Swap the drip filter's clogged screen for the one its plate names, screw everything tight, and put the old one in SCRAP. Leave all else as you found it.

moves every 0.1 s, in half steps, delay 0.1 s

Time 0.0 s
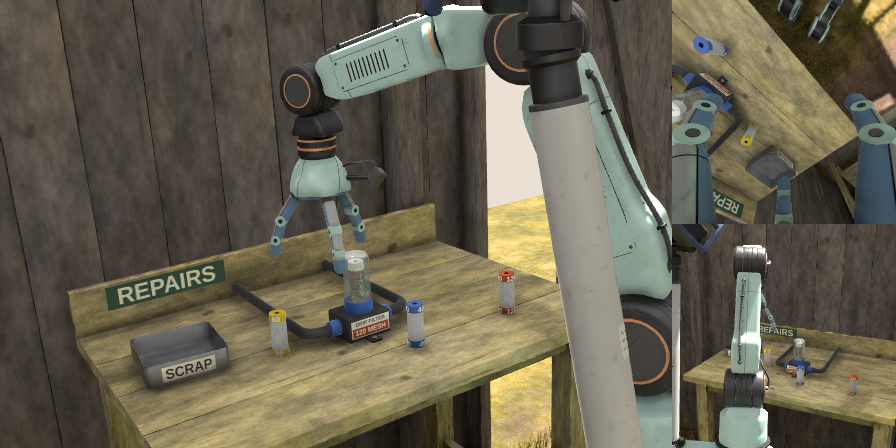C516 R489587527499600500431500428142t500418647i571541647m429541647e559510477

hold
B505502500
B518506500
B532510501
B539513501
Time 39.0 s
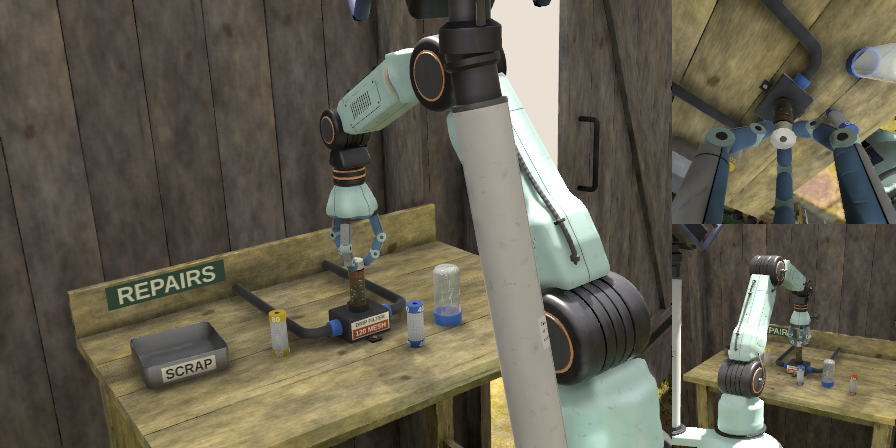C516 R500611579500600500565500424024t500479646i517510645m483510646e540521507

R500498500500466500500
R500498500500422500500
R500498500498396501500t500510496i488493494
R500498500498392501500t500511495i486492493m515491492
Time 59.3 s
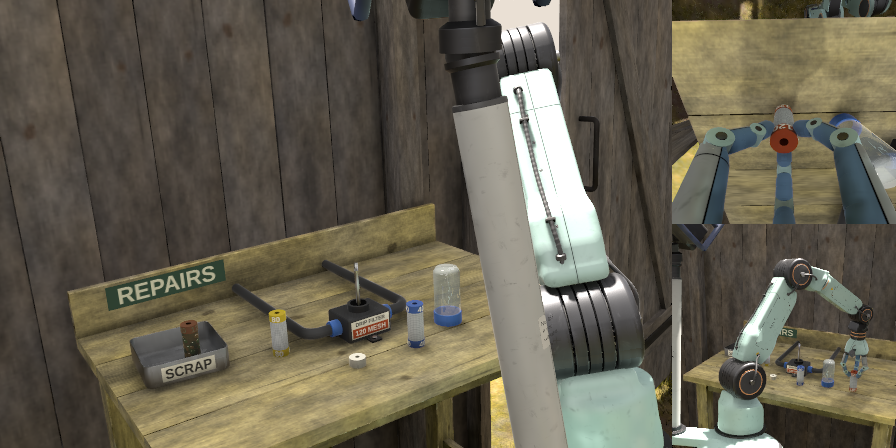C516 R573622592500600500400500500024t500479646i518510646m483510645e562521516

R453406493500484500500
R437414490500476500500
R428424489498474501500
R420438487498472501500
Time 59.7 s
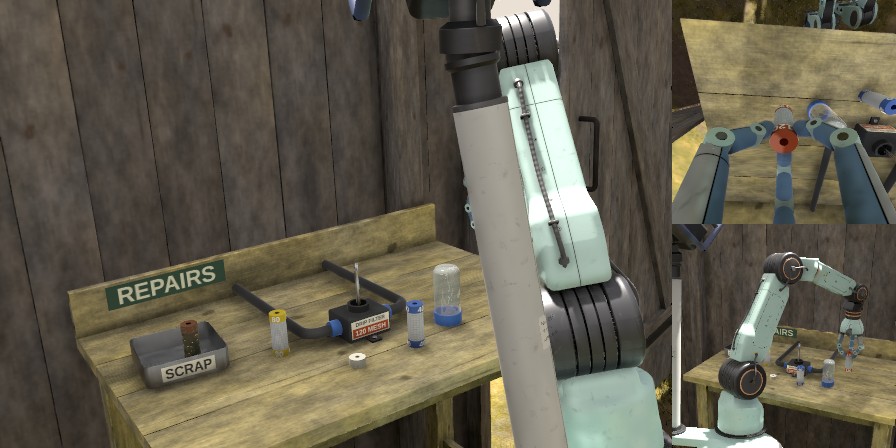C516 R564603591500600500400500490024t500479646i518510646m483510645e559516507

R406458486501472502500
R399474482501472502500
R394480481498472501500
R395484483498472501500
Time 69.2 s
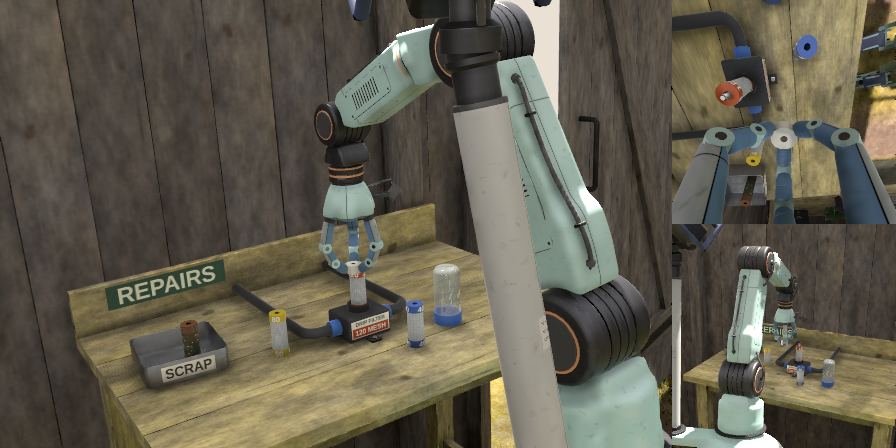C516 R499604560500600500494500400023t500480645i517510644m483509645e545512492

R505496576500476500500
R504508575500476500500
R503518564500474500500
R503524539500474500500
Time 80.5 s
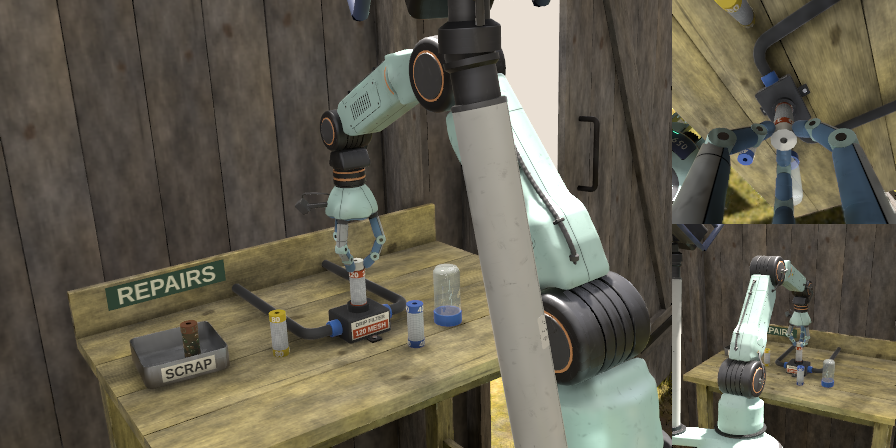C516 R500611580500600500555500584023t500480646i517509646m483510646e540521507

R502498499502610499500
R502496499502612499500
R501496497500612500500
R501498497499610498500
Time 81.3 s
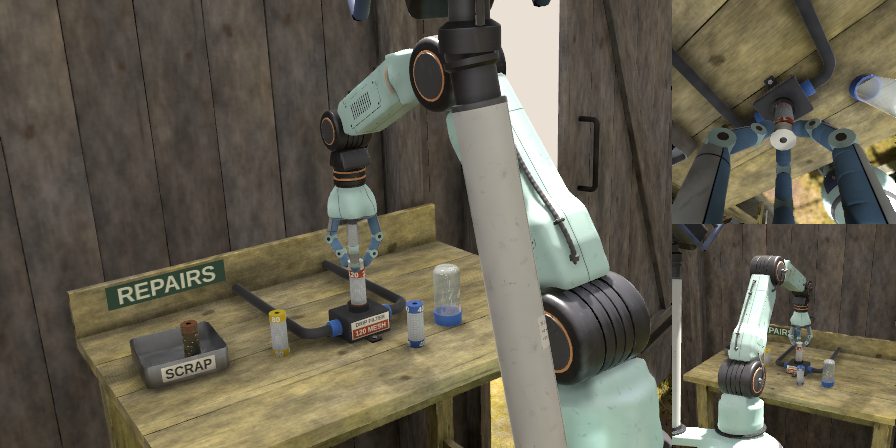C516 R500611580500600500578500438025t500479647i517510646m482510646e540521507

R500498500498510501500t500496500i504502500m496503500
R500498500500454500500t500491500i509505500m493504500
R500500500500412500500t500493500i507504500
R500502500500392500500
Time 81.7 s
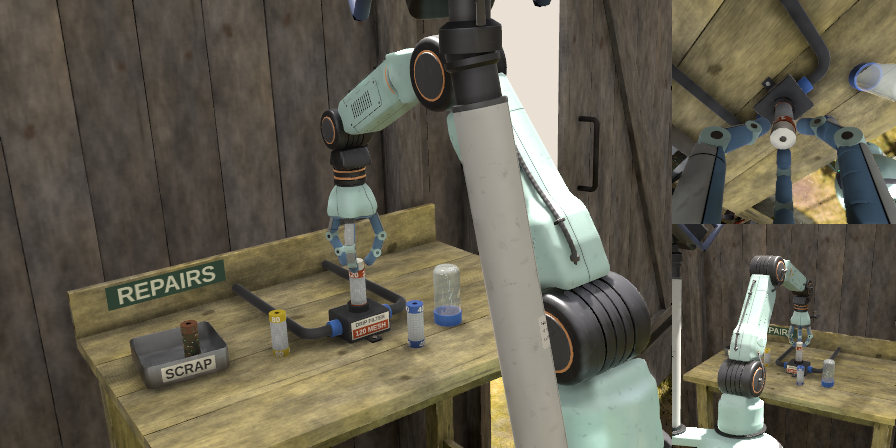C516 R500611580500600500582500443039t500472647i524513646m476513647e540521507

R500502500498388501500
R500500500498390501500
R500500500500390500500
R500500500501390502500
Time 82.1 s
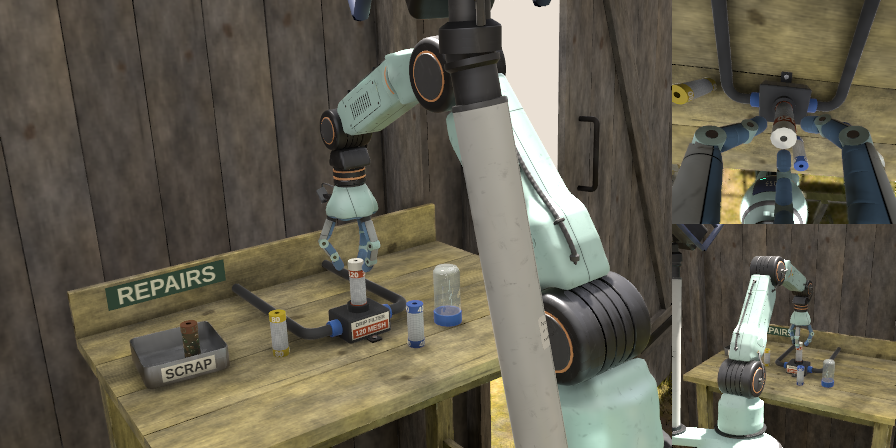C516 R500611580500600500597500522045t500469647i527515646m474515647e540521507

R500500500499390503500
R500500500498390501500
R500500500500390500500
R500500500500388500500
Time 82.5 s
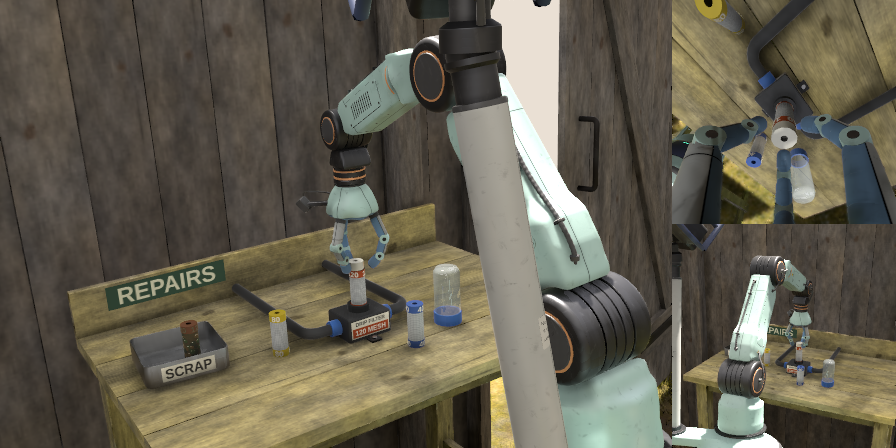C516 R500611579500600500549500587045t500469647i527515646m474515647e540521507

R500500500500390500500
R500500500498390501500
R500500500498390501500
R500500500498390501500
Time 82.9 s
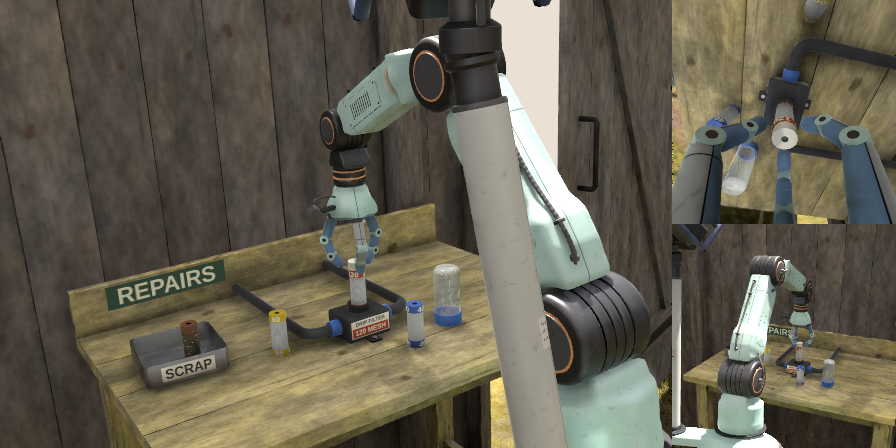C516 R500611579500600500469500595045t500469647i527515646m474515647e540521507

R500500500500388500500
R500500500501390502500
R500500500499390503500
R500500500498390501500
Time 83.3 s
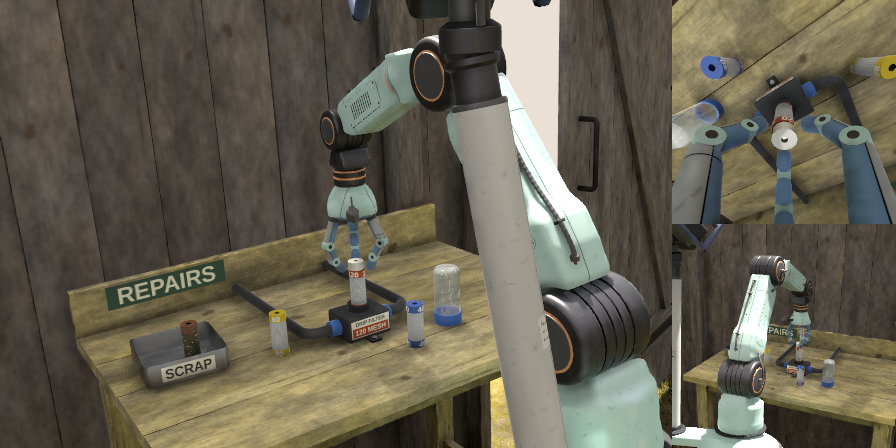C516 R500611579500600500409500542045t500469647i527515646m474515647e540521507

R500500500500388500500
R500500500500390500500
R500500500500390500500
R500500500500388500500
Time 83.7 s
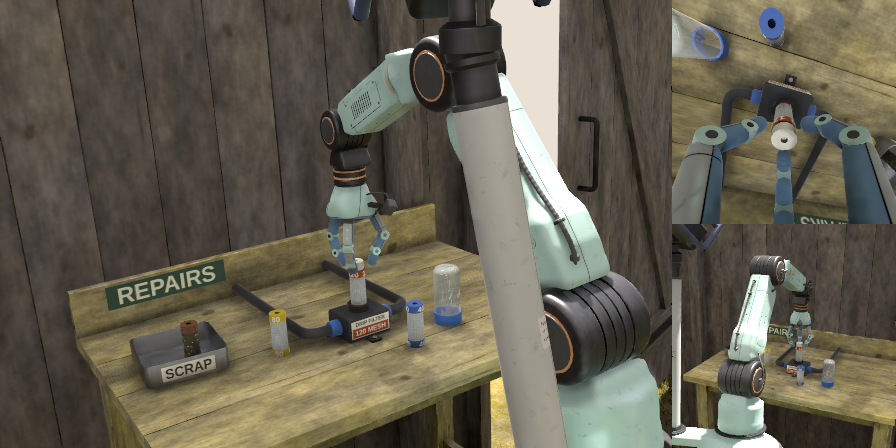C516 R500611579500600500408500460045t500469647i527515646m474515647e540521507

R500500500498390501500
R500500500498390501500
R500500500501392502500t500506500i495498500m505497500
R500500500501390502500t500512500i490495500m510494500
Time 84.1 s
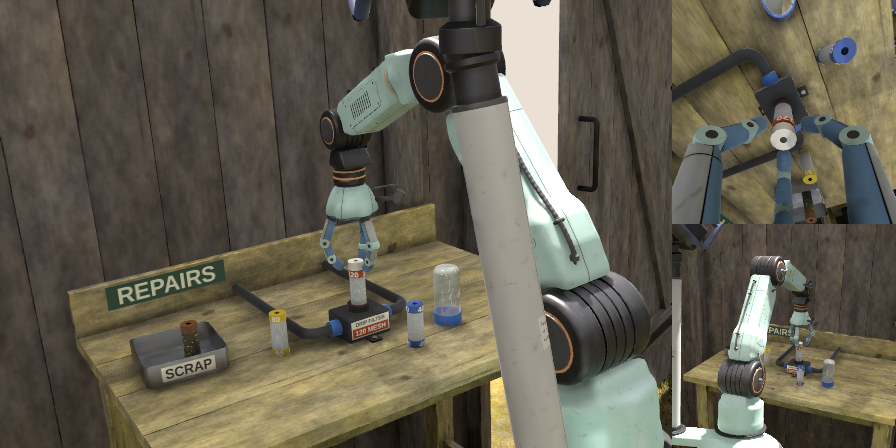C516 R500611579500600500468500405045t500470647i526515646m474515647e539521507

R500500500500398500500t500512500i490495500m511494500
R500500500500436500500t500502499i497498499m503498499
R500500500500476500500t500506496i493496496m508496495
Rt500512494i487492492m515491491
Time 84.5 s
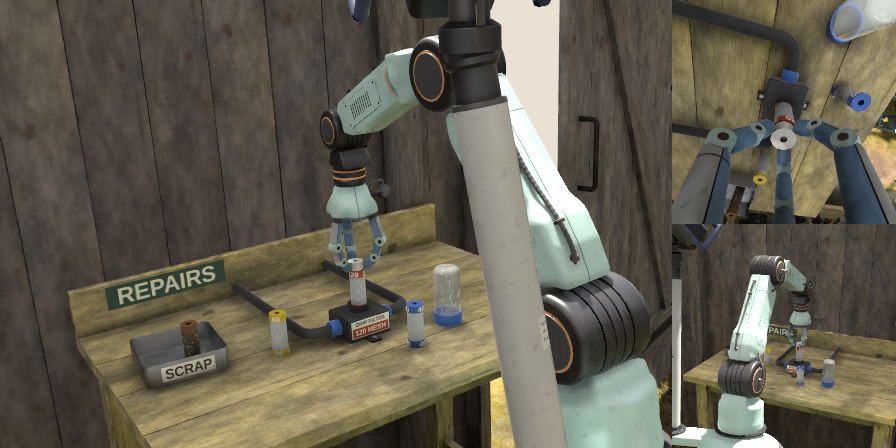C516 R500611580500600500526500403028t500478647i519511646m481511647e540521507

Rt500515493i484491491m518490490
R500498500500508500500t500513495i486492493m516490492
R500498500500546500500t500515493i483490491m519488489
R500498500500588500500t500516492i482490490m520488488
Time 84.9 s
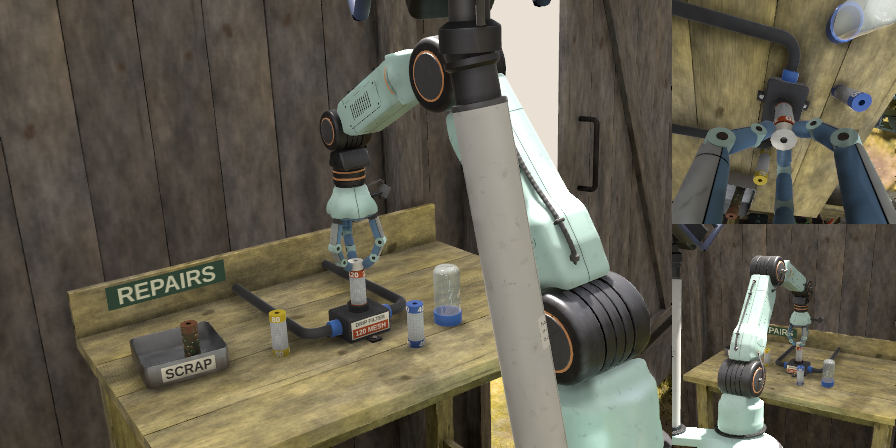C516 R500611580500600500520500402024t500480646i517510645m483510646e539521507

R502498499500606500500t500517492i480489489m521487487
R500498500500610500500t500519490i478487486m524485484
R500498500499612498500t500521488i475485483m527483481
R500498500499610498500t500522487i474485482m528483480
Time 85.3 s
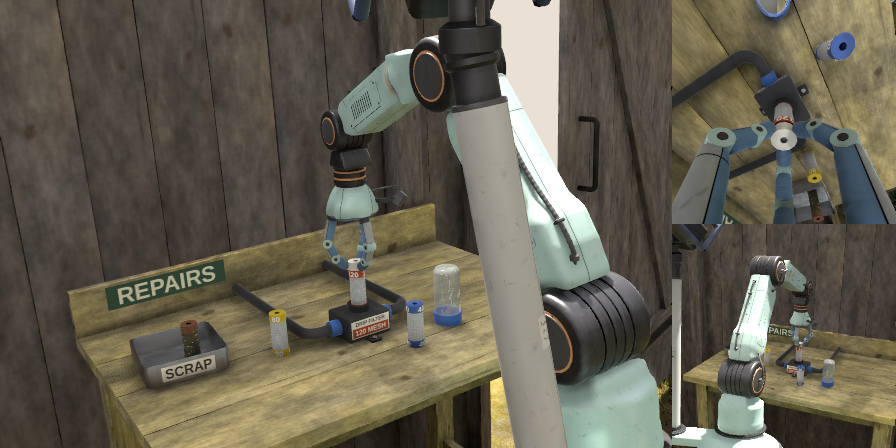C516 R500611580500600500444500417023t500481645i516510645m483510646e540521507

R500498500502612499500t500522488
R500498500502610499500
R500498500499612498500
R500498500499610498500
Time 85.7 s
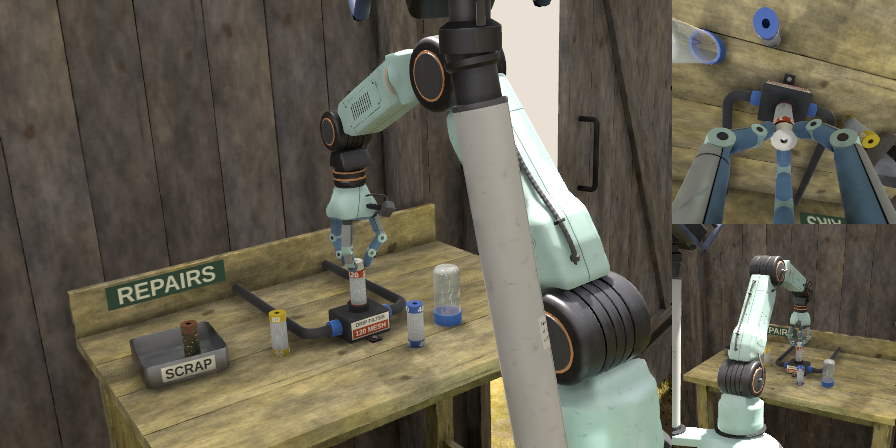C516 R500611579500600500401500486023t500481645i516510645m483510645e540521507

R500498500502610499500
R502498499502610499500
R502498499500612500500
R500498500500612500500
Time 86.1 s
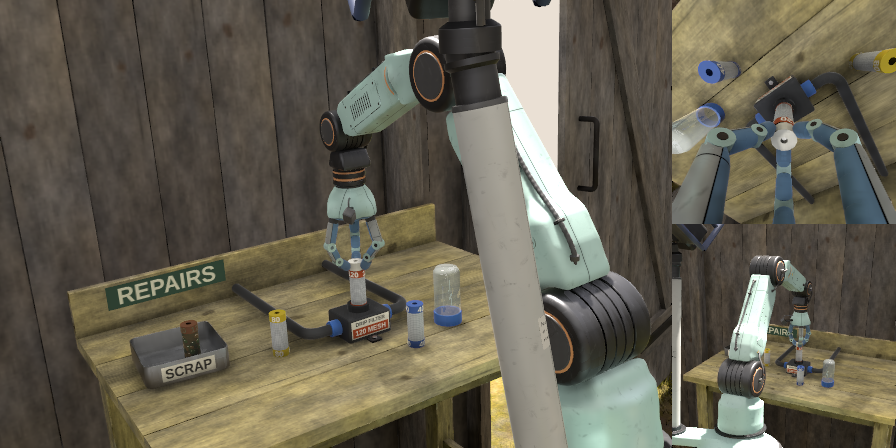C516 R500611579500600500423500564023t500481645i516510645m483510645e540521507

R502498499500612500500
R502498499499612498500
R502498499499610498500
R502498499502610499500i475484482
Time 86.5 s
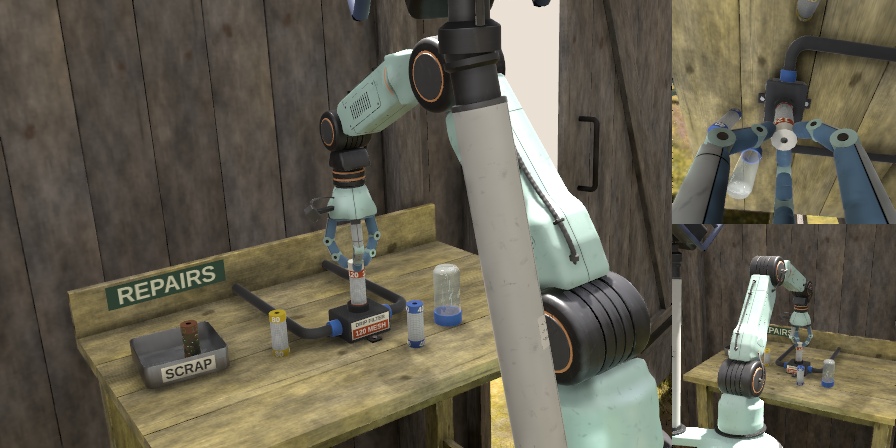C516 R500611579500600500496500600023t500481645i516510645m483510645e539521507

R502498499502610499500
R502498499500610500500
R502498499500612500500
R502498499499612498500
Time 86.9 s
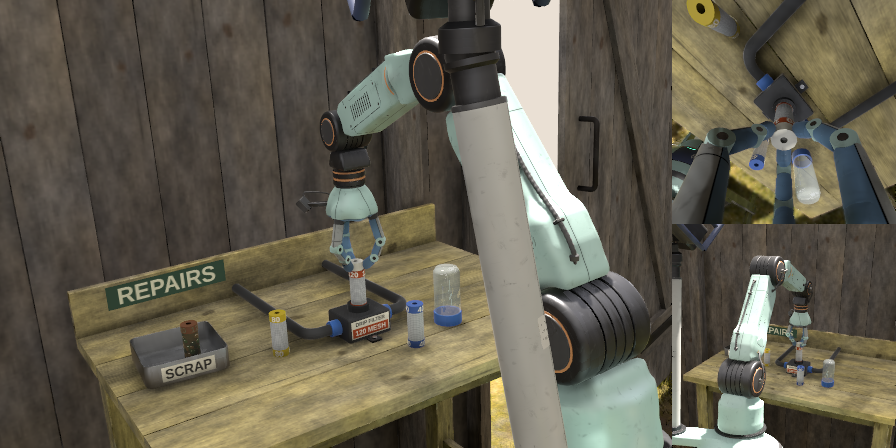C516 R500611580500600500571500571023t500481645i516510645m483510645e540521507

R502498499499612498500
R502498499500610500500
R502498499502612499500
R502498499501610497500
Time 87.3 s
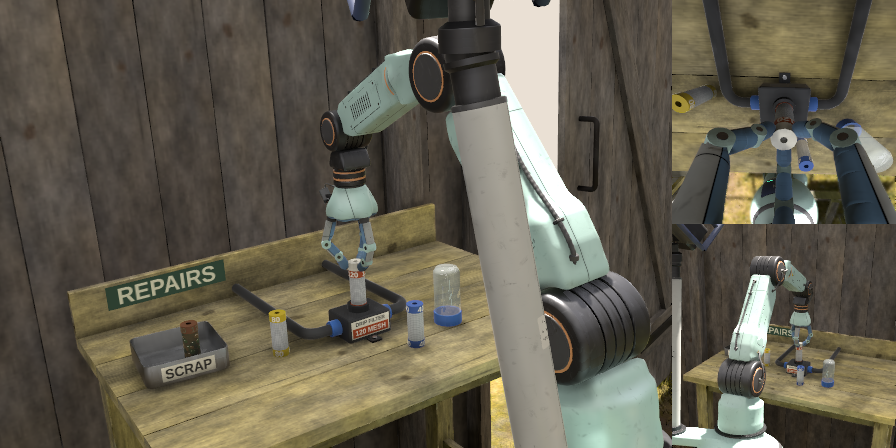C516 R500611580499600500600500494023t500481645i517509645m483510645e540521507

R502498499499610498500
R502498499500604500500i473488483m526480481
R502498499502566499500i470492483m523478481
hold
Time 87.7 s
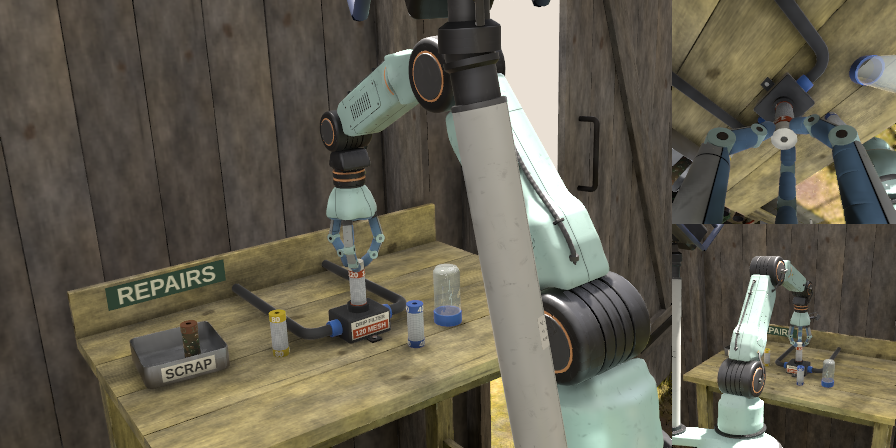C516 R500611579500600500568500427023t500481645i520504645m487514645e539521507

R502500499498484501500i469494483m520476482
R502500499498482501500i468495482m520475481
hold
hold
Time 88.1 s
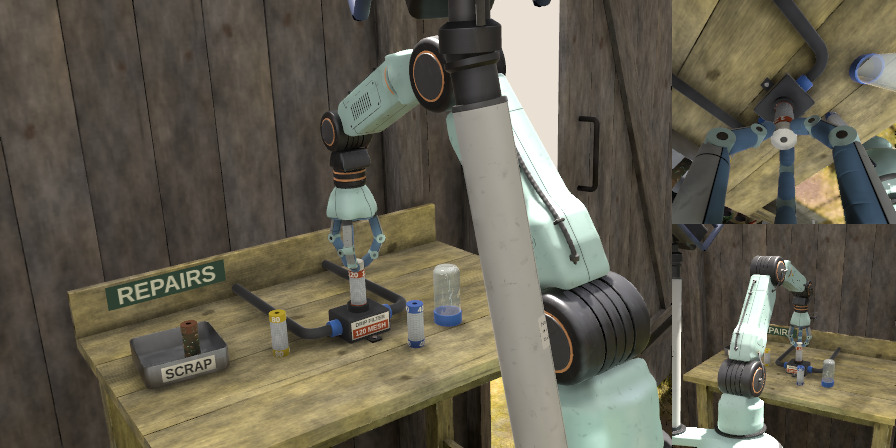C516 R500611579499600500571500430023t500481645i519506645m486512645e540521507

Ri469495483m520475481
R500500500500500500500t500512495i484495493m513489492
R500500500500498500500t500501500i500499500m501500500
R500500500500494500500t500498500i502501500m498501500
R500500500500488500500t500496500i503502500m497501500
R500500500500466500500t500492500i505506500m491503500
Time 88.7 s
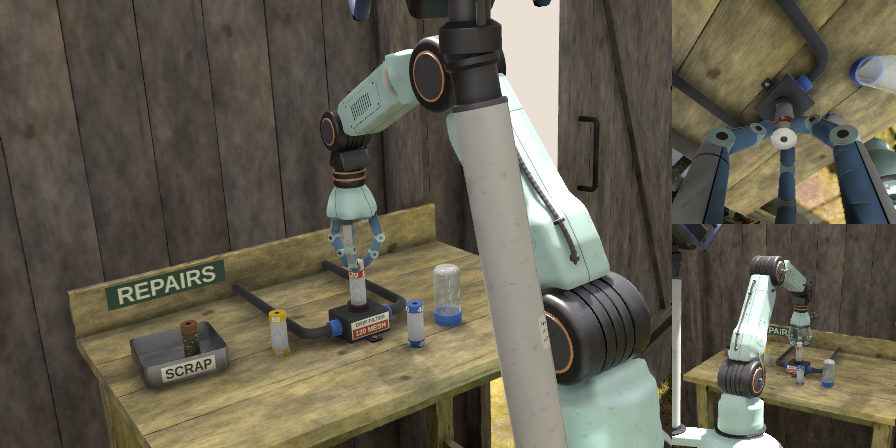C516 R500611579499600500573500432027t500479646i521506645m485514646e540521507

R501500502500432500500t500491500i506508501m490502500
R501500502500408500500t500495500i503506501m492501501
R500500500498400501500i501504501
R500500500499398503500t500510501i490497501m508494501
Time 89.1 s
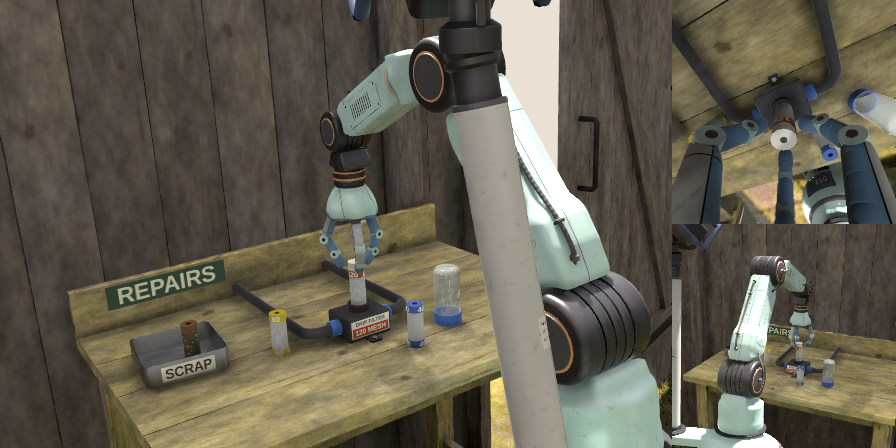C516 R500611580500600500596500470043t500470646i526513646m475516646e539521507

R500500500501400502500
R500500500500422500500t500511500i490495500m509494500
R500500500500464500500t500507497i491495496m509494496
Rt500514493i482489489m518489489
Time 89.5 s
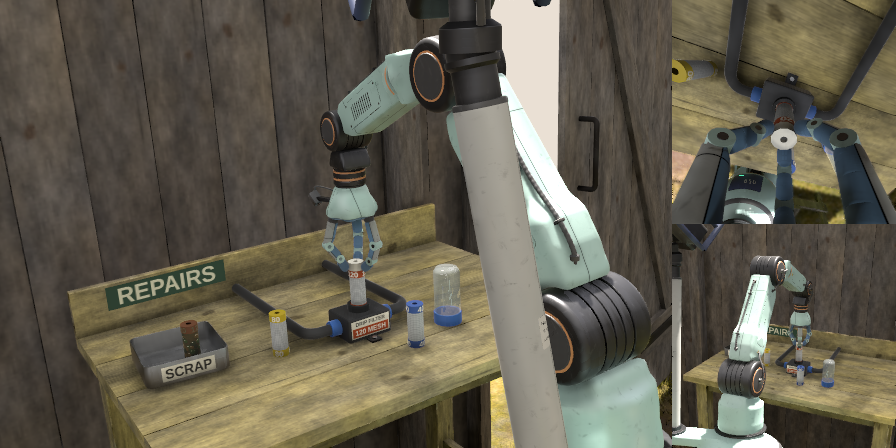C516 R500611580500600500592500539026t500479647i518511647m482511647e539521507

Rt500521488i475483482m527485482
R500500500500500500500t500522488i475483482m528486482
R500498500500506500500t500523487i473482480m530485480
R502498499500520500500t500523487m530485479
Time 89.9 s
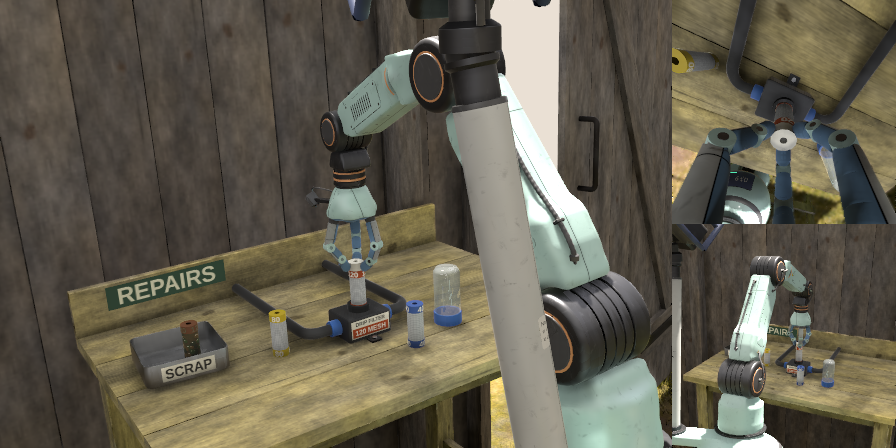C516 R500612580500600500591500542023t500481646i516510646m483509646e539521507

R502498499500530500500
R500498500500532500500t500518491i478486486m523487486
R500498500500532500500t500516492i479489487m519488488
R500498500500532500500t500519491i475488485m521485486
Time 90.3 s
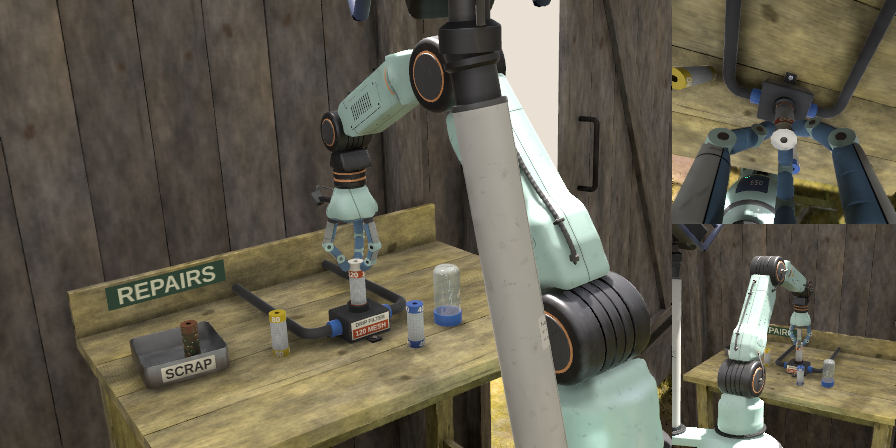C516 R500612579499600500597501525022t500481646i518508646m485511646e540521507

R501498502500532500500t500521488i471488481m522482483
R501498502500534500500t500523487i467487479m523480481
R501498502500530500500i466488479m523479481
R501498504500520500500i466489478m522478481
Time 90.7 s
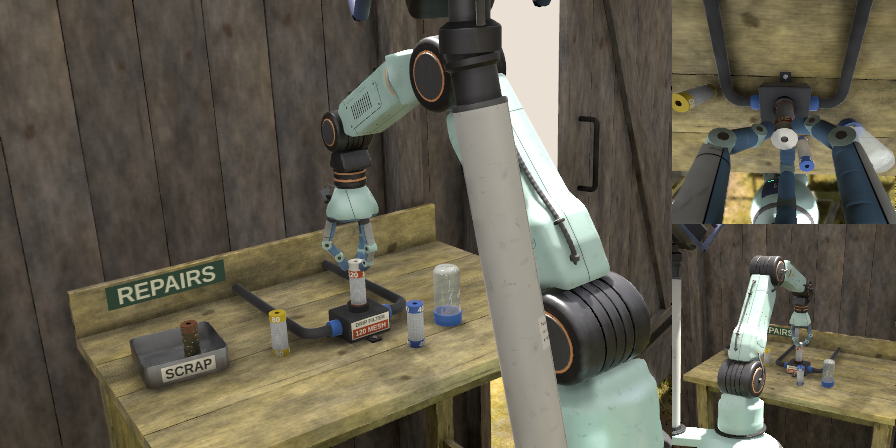C516 R500612579499600500600501501023t500481646i520506646m488513645e540521507

R501498504499514498500i466490479
R501498504499512498500m521477481
R501498504500512500500i465491479
R501498504502514499500i465491478m520476481
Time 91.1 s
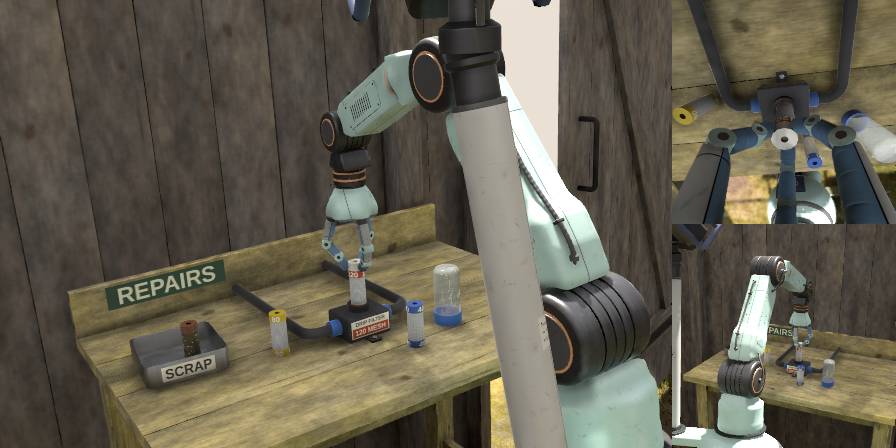C516 R500612579500600499599500490023t500481646i520506646m488513645e539521507

R501498504502514499500
R501498504500512500500t501523487i464492478m520475481
R501498504500512500500
R500500500500500500500t501523487i464493478m519474481
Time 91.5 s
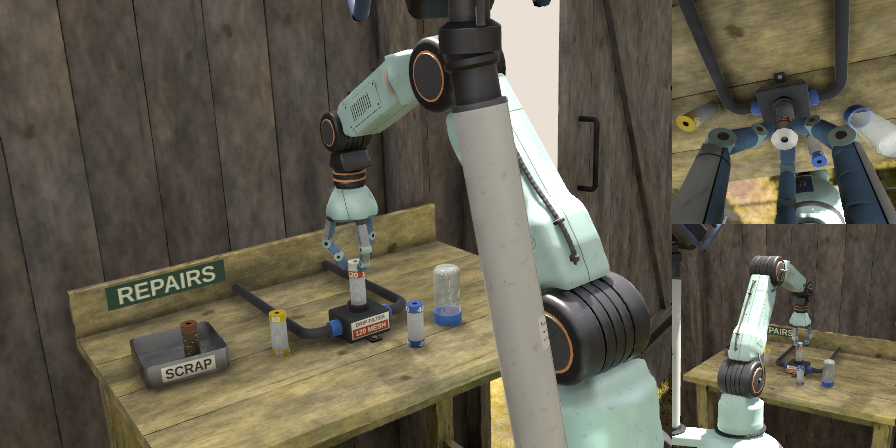C516 R500612579500600500598500482023t500481646i520506646m487513645e540521507

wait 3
Rt501523487i464494478m519473481
Rt501522488i465493479m519475482
R501500502t501511495i483494492m511489493
R501500504500504500500t500499500i500499500m501500500
